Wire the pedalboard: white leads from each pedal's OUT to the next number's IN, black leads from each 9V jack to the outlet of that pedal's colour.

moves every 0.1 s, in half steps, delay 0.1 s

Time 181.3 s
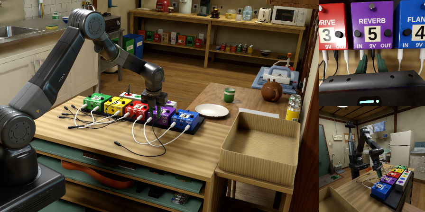C521 R502656629508596528596500472025e436544569

R429468423516442499500
R421484412518440500500
R413494406519440502500
R411500404517438505500
R414512409516438507500
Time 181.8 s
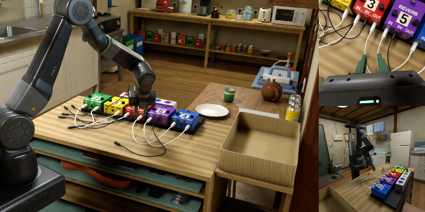C521 R483649609491590542598499522028e430530551

R422526416514440509500
R437542431512446510500
R453554448510456510500
R469550470506470507500
R484534483503484504500
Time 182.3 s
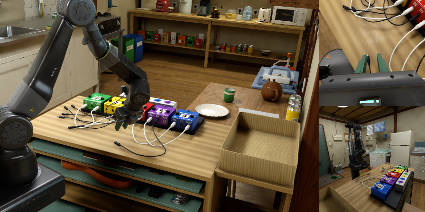C521 R465657589463583542575499566028e436531545

R493514493
hold
R498498500500500500500
hold
R498500498
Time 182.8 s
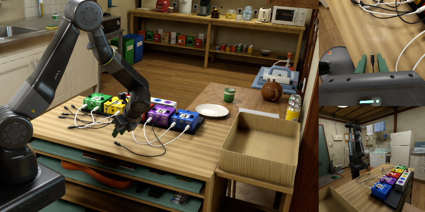C521 R463661587459582540570500572028e440534547

hold
R498502498
R498508500
R500518500
R500528498
R500532498
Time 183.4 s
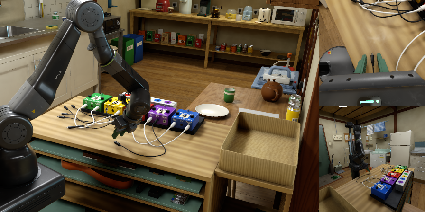C521 R463664587459582540570500571028e441535548

R500532498
R498526498
R498518498
R498508498
hold
